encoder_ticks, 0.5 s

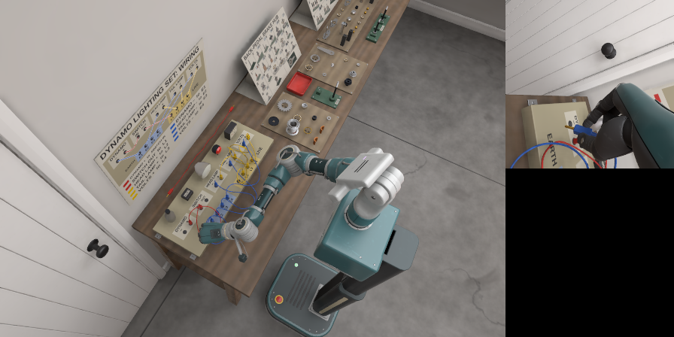R joints 52 12 -91 100 -3 -69 49, 502 159 103, 45 -13 -88, 67 70 24, 2, tips 16 34 124, 16 56 126, 6 45 65, -10 42 57, -22 41 52. Torso joints 876. Base. Camera 161 444 1482, 21 -41 -89, -87 -49 2
2640,2186,1016,3184,2019,1259,2602,2,16,34,124,16,56,126,6,45,65,-10,42,57,-22,41,52,876,0,0,2048

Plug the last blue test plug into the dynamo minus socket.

2724,2084,891,2905,1956,1430,2414,0,17,48,119,18,42,120,6,45,64,-10,43,56,-22,42,52,876,0,0,2048
